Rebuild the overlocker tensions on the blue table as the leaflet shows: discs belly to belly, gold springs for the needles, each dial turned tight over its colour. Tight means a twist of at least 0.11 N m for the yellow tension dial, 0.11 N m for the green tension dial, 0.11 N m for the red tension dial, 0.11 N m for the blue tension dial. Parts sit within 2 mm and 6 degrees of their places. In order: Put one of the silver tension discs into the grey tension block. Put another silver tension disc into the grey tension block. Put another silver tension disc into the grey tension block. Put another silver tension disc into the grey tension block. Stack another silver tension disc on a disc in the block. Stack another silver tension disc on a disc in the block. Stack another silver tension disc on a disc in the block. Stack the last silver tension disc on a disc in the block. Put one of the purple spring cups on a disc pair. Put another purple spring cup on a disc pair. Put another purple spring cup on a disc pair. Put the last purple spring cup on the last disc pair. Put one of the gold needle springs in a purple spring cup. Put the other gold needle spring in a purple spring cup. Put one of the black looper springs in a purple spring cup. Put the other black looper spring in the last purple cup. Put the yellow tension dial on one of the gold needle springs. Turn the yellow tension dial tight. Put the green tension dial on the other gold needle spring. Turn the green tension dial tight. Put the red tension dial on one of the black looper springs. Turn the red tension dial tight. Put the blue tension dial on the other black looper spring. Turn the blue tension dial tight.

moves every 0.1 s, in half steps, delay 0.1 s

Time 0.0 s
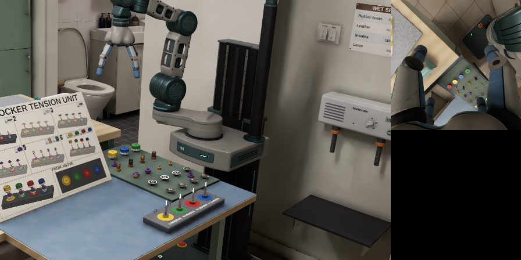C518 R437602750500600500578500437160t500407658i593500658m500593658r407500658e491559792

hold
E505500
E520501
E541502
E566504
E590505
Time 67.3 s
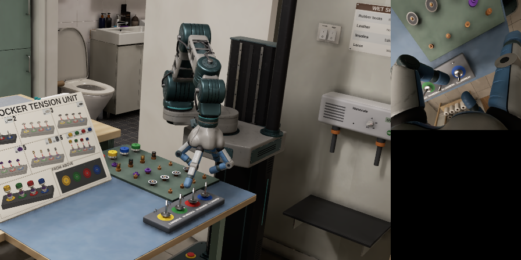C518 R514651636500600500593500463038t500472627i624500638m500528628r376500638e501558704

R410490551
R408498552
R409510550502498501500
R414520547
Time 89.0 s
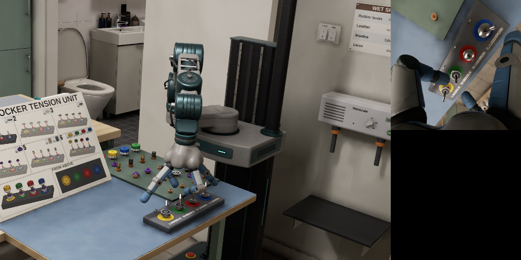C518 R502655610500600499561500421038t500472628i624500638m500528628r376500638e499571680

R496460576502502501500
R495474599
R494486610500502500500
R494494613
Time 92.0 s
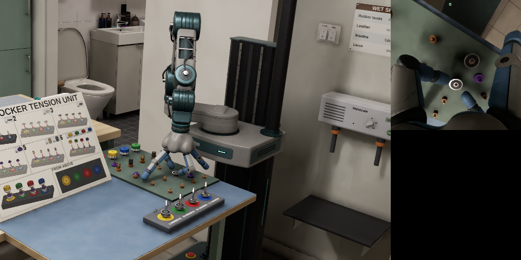C518 R498673677499600500558501418038t500472628i624500638m500528628r376500638e496554725

hold
hold
hold
hold
Rt500505500m500495500
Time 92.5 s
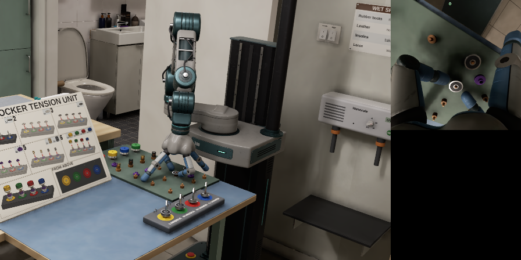C518 R497674677499600499558500418038t500472628i624500638m500528628r376500638e496555725

hold
Rt500505500m500495500
Rt500505500m500495500
Rt500505500m500495500
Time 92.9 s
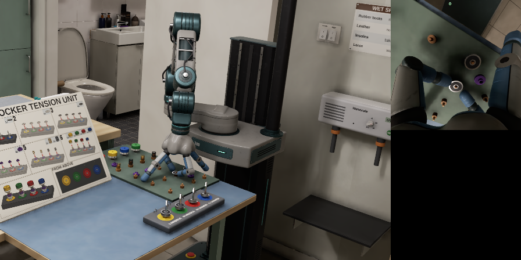C518 R497674677499600499558500418026t500478628i624500638m500523628r376500638e496555725

Rt500505500m500495500
Rt500505500m500495500
Rt500501499m500499499
Rt500501498i498500502m500498497r503500503
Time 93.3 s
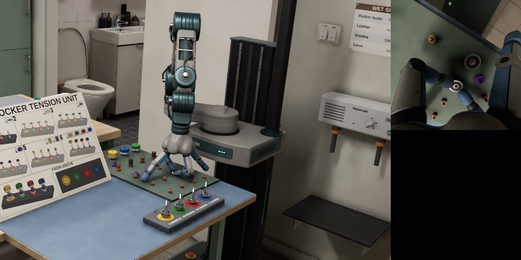C518 R497673677499600499558500418017t500482628i624500638m500519628r376500638e496554725

Ri495500504m500499498r505500504
Rt500502499i494500505m500497499r506500505
R500498500i495500505m500498500r507500505
R500494500i493500505r506500505
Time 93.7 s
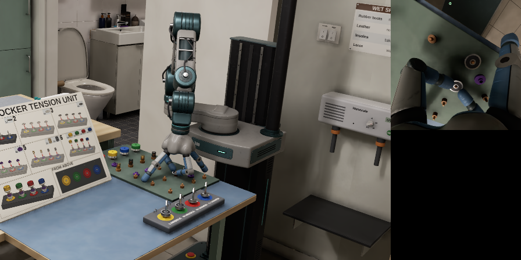C518 R497674677498600499558500418017t500482627i618500643m500518627r380500641e496554725

R500488500i494500505
R500482500i496500503m500497498r504500504
R501478498i496500502r505500504
R501468498500498500500i501500499r506500504
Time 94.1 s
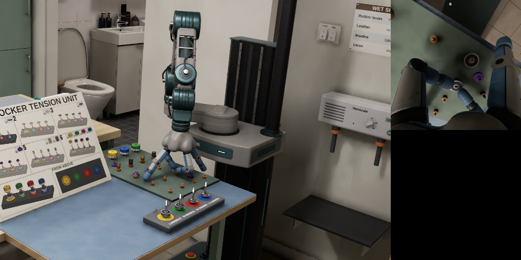C518 R497670677499600499558500418017t500483627i613500648m500519628r385500646e496553727

R501452496500494500500i501500499r502500502
R501436486500488500500i497500502r502500502
R507426469501482498500r502500501
R512430446501478498500r499500499
